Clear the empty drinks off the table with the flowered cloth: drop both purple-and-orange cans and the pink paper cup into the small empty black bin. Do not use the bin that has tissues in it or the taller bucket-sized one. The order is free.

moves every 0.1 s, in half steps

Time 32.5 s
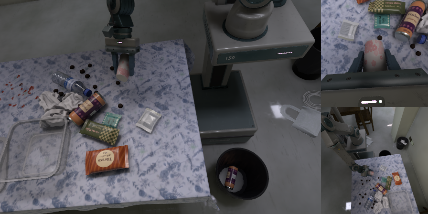C561 R453636361488581443402500520048e507519422

hold
R500500500
R500500500500500500532
hold
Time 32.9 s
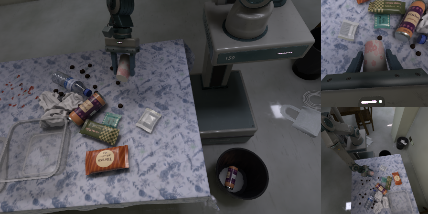C561 R453636361488581443402500520054e507519422

R500500500
hold
hold
hold
R500518500498500501497
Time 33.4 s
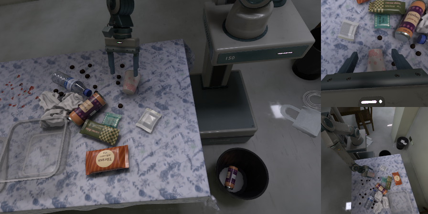C561 R453636361488581443402500520080e507519422

R501540502494502502496
R501566502492502502500
R501580504492504502497
R501576502494502500500
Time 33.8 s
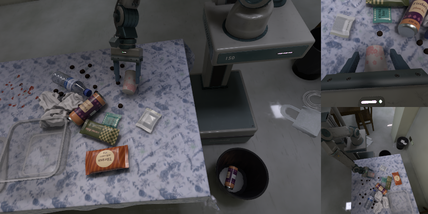C561 R453650361486578439402500522073e499530432

R501562504498500501497
R501544502
R502532501500500500497
R501518502
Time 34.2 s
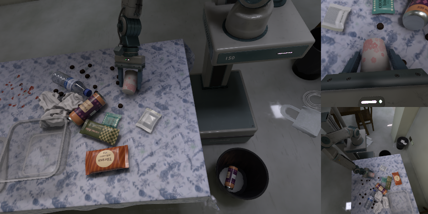C561 R454658362486578438402500522067e494540438

R500506500
hold
R500498500500500500497
R500500500500500500496
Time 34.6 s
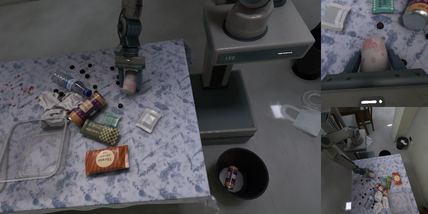C561 R454659362486578438402500522063e494541438

hold
R500500500500500500497
hold
R500500500500500500497
